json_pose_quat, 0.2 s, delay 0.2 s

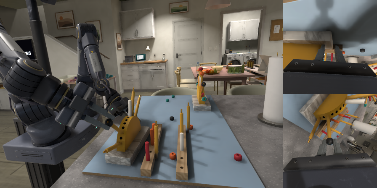R 443 -344 172, 66 40 -64, 32 62 72, 20. L 450 -87 55, 70 -20 -68, 26 97 -2, 30. Base. Camera 648 -762 361, -23 94 -25, 97 22 -7
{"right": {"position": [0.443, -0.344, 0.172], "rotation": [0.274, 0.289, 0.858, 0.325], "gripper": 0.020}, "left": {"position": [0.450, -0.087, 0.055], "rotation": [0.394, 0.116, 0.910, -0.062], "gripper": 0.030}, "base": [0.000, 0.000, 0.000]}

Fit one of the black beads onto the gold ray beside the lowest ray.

{"right": {"position": [0.443, -0.347, 0.174], "rotation": [0.270, 0.291, 0.859, 0.325], "gripper": 0.035}, "left": {"position": [0.448, -0.085, 0.040], "rotation": [0.380, 0.122, 0.916, -0.051]}}
